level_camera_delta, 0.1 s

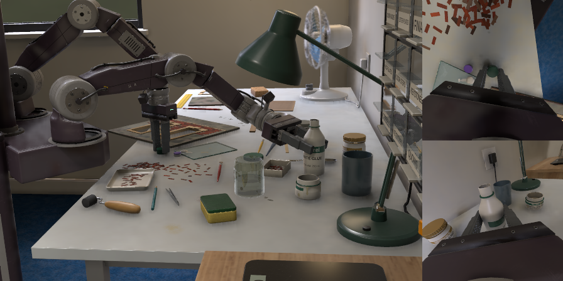R 263 423 1468, 67 26 -69, -72 0 -70, 53. L -173 484 1718, 0 100 0, -75 0 66, 29. Camera 501, -1 26 97, 100 4 0

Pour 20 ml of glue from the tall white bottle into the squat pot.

R500500500500500500490 L500500501500500499490
